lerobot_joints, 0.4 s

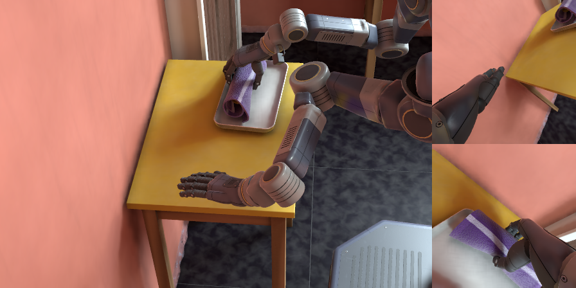R joints 59 34 -73 100 20 -66 20, 542 -220 794, 12 0 -99, 99 7 12, 50, tips 18 16 125, 20 81 125, 4 81 125, -13 81 122, -28 78 109. L joints -29 70 99 108 -18 -97 -108, 494 295 853, 26 2 -97, -87 45 -22, 30, tips 55 -103 75, 27 -143 97, 4 -154 102, -17 -145 97, -40 -123 85. Torso joints 512. Base. Camera 224 1228 2008, 20 -69 -70, -97 -21 -7
{"right_j1.pos": 58.9, "right_j2.pos": 34.4, "right_j3.pos": -73.2, "right_j4.pos": 99.9, "right_j5.pos": 20.0, "right_j6.pos": -66.0, "right_j7.pos": 19.6, "right_grip.pos": 52, "right_thumb_x.pos": 17.5, "right_thumb_y.pos": 16.4, "right_thumb_z.pos": 124.7, "right_index_x.pos": 20.5, "right_index_y.pos": 81.3, "right_index_z.pos": 125.2, "right_middle_x.pos": 3.6, "right_middle_y.pos": 80.9, "right_middle_z.pos": 125.2, "right_ring_x.pos": -12.7, "right_ring_y.pos": 80.8, "right_ring_z.pos": 121.7, "right_little_x.pos": -27.9, "right_little_y.pos": 77.8, "right_little_z.pos": 109.1, "left_j1.pos": -28.8, "left_j2.pos": 69.9, "left_j3.pos": 98.7, "left_j4.pos": 108.1, "left_j5.pos": -18.4, "left_j6.pos": -96.9, "left_j7.pos": -107.6, "left_grip.pos": 31, "left_thumb_x.pos": 55.0, "left_thumb_y.pos": -103.4, "left_thumb_z.pos": 74.7, "left_index_x.pos": 27.0, "left_index_y.pos": -143.0, "left_index_z.pos": 97.3, "left_middle_x.pos": 4.3, "left_middle_y.pos": -153.7, "left_middle_z.pos": 101.9, "left_ring_x.pos": -17.2, "left_ring_y.pos": -145.1, "left_ring_z.pos": 97.5, "left_little_x.pos": -40.0, "left_little_y.pos": -122.7, "left_little_z.pos": 85.0, "t1.pos": 511.5, "forward.pos": 0.0, "left.pos": 0.0, "turn_left.pos": 0.0}

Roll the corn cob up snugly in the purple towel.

{"right_j1.pos": 67.3, "right_j2.pos": 28.1, "right_j3.pos": -78.9, "right_j4.pos": 103.9, "right_j5.pos": 16.7, "right_j6.pos": -65.4, "right_j7.pos": 16.3, "right_grip.pos": 36, "right_thumb_x.pos": 16.6, "right_thumb_y.pos": 40.9, "right_thumb_z.pos": 119.5, "right_index_x.pos": 20.5, "right_index_y.pos": 68.3, "right_index_z.pos": 123.6, "right_middle_x.pos": 4.5, "right_middle_y.pos": 73.5, "right_middle_z.pos": 124.4, "right_ring_x.pos": -12.0, "right_ring_y.pos": 77.9, "right_ring_z.pos": 120.8, "right_little_x.pos": -27.8, "right_little_y.pos": 76.8, "right_little_z.pos": 109.1, "left_j1.pos": -28.8, "left_j2.pos": 69.9, "left_j3.pos": 98.7, "left_j4.pos": 108.0, "left_j5.pos": -18.3, "left_j6.pos": -96.8, "left_j7.pos": -107.7, "left_grip.pos": 31, "left_thumb_x.pos": 55.1, "left_thumb_y.pos": -103.5, "left_thumb_z.pos": 74.6, "left_index_x.pos": 26.9, "left_index_y.pos": -143.0, "left_index_z.pos": 97.3, "left_middle_x.pos": 4.8, "left_middle_y.pos": -153.2, "left_middle_z.pos": 102.0, "left_ring_x.pos": -17.1, "left_ring_y.pos": -144.2, "left_ring_z.pos": 97.8, "left_little_x.pos": -40.1, "left_little_y.pos": -122.8, "left_little_z.pos": 84.7, "t1.pos": 512.1, "forward.pos": -0.1, "left.pos": 0.0, "turn_left.pos": 0.0}
